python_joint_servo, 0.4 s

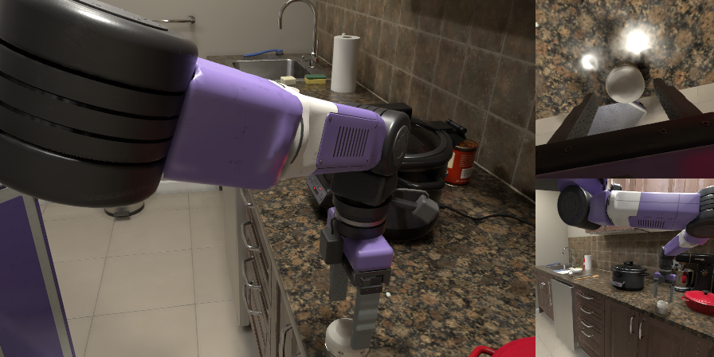R joints 26 88 -111 113 -100 71 -136, 710 181 90, -1 0 -100, 71 -71 0, 83. Torso joints 588. Camera 891 -286 534, -51 74 -43, 82 57 1
arm.servo_j([0.460, 1.534, -1.940, 1.974, -1.752, 1.248, -2.377])
arm.gripper.move(0.083)
torso.move(0.588)

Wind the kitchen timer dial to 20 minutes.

arm.servo_j([0.451, 1.490, -1.987, 1.939, -1.809, 1.212, -2.378])
arm.gripper.move(0.078)
